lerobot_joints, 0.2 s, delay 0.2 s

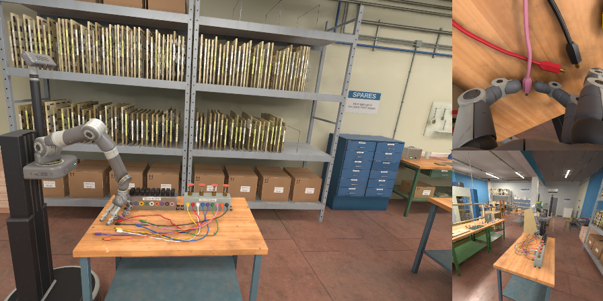R joints 30 62 29 114 119 -34 12, 482 -34 7, -8 -2 -100, -64 -76 7, 22, tips 0 -24 157, 30 118 162, 0 22 160, -30 123 159. Torso joints 978. Base. Camera 862 -1673 925, 18 95 -24, 98 -17 8
{"j1.pos": 30.2, "j2.pos": 62.4, "j3.pos": 28.8, "j4.pos": 114.5, "j5.pos": 118.9, "j6.pos": -34.3, "j7.pos": 12.3, "grip.pos": 15, "thumb_x.pos": 0.0, "thumb_y.pos": -24.1, "thumb_z.pos": 157.3, "index_x.pos": 30.3, "index_y.pos": 118.4, "index_z.pos": 162.5, "middle_x.pos": 0.0, "middle_y.pos": 21.6, "middle_z.pos": 160.0, "ring_x.pos": -30.3, "ring_y.pos": 122.9, "ring_z.pos": 158.6, "t1.pos": 978.3, "forward.pos": 0.0, "left.pos": 0.0, "turn_left.pos": 0.0}

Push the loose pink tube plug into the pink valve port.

{"j1.pos": 31.7, "j2.pos": 59.5, "j3.pos": 30.8, "j4.pos": 116.3, "j5.pos": 121.7, "j6.pos": -36.0, "j7.pos": 10.5, "grip.pos": 12, "thumb_x.pos": 0.0, "thumb_y.pos": -21.2, "thumb_z.pos": 157.4, "index_x.pos": 30.3, "index_y.pos": 124.7, "index_z.pos": 156.7, "middle_x.pos": 0.0, "middle_y.pos": 18.6, "middle_z.pos": 160.0, "ring_x.pos": -30.3, "ring_y.pos": 124.2, "ring_z.pos": 157.4, "t1.pos": 978.4, "forward.pos": 0.0, "left.pos": 0.0, "turn_left.pos": 0.0}
